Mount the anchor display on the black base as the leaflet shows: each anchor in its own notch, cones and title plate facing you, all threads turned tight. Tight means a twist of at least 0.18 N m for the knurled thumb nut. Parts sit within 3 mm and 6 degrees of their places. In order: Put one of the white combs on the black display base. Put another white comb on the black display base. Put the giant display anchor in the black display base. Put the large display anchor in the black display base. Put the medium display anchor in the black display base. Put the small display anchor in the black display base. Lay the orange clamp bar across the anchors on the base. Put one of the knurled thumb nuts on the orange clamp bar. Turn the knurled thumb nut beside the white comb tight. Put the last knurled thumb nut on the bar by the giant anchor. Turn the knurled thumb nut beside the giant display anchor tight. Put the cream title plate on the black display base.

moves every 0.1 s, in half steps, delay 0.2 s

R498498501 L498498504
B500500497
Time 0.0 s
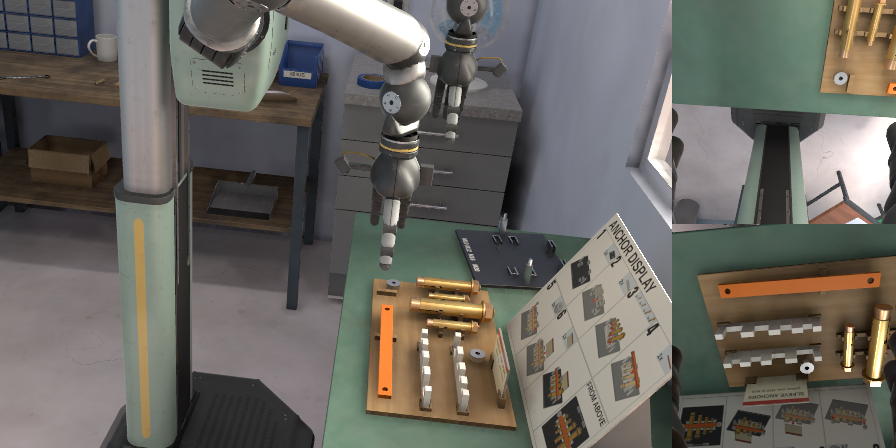C526 R535635519500600500508500600126t500425645i523574647m500574647r477574647e481530479 L568614608500600500491500400126t500576645i523426647m500426647r477426647e546524677

R498498504 B500500489
B499499479
B499499468
B499498459
B499498450
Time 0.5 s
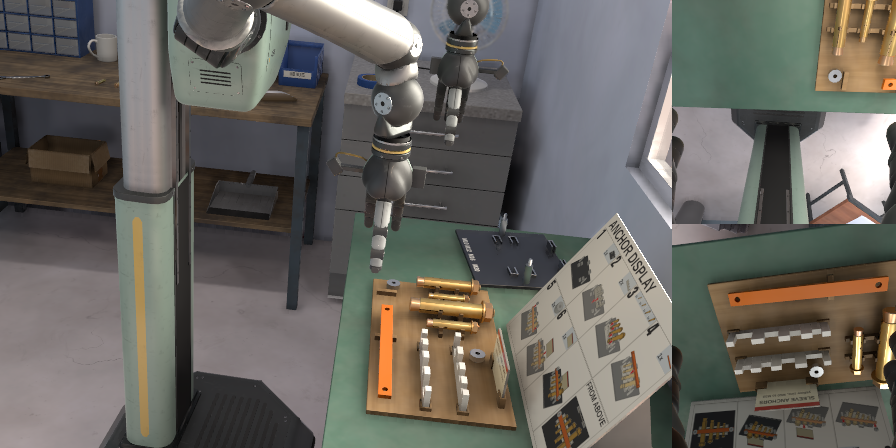C526 R530635515500600500513500599126t500425645i523574647m500574647r477574647e476530478 L567614602500600500487500401126t500576645i523426647m500426647r477426647e548524674

B498498443
B498498435
B498497430
B498497425
B498497424
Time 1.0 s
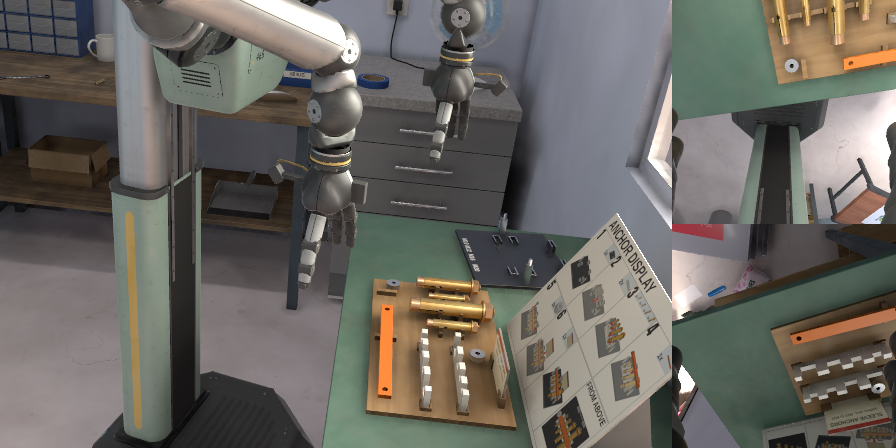C526 R505635498500600500534500594126t500425645i523574647m500574647r477574647e447530474 L560614575500600500466500406126t500576645i523426647m500426647r477426647e557524651

B498497423
B497497423
B497497424
L498498504 B498498428
B498498432
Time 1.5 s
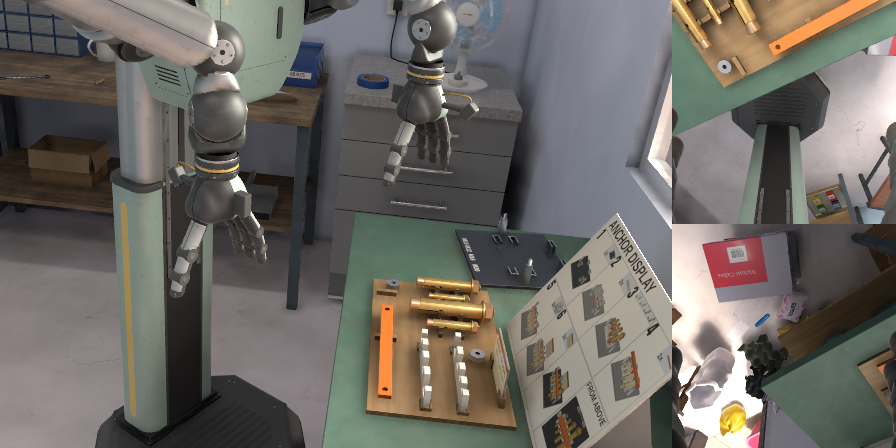C526 R466635485500600501560499580126t500425645i523574647m500574647r477574647e404530479 L541614542500600500440500420126t500576645i523426647m500426647r477426647e560524616

B498498438
B499498445
B499498454
B499498463
B499499472
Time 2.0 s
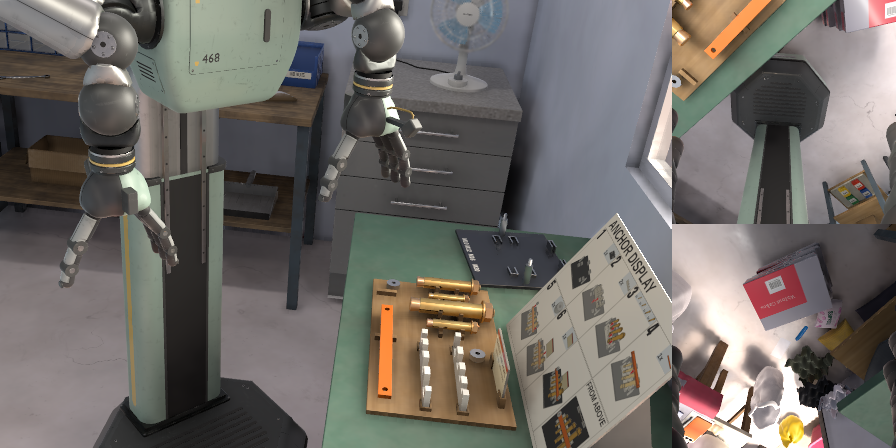C526 R433635483500600500577499564126t500425645i523574647m500574647r477574647e370530493 L520614521500600500422500437126t500576645i523426647m500426647r477426647e556524587

B499500482
hold
hold
hold
hold
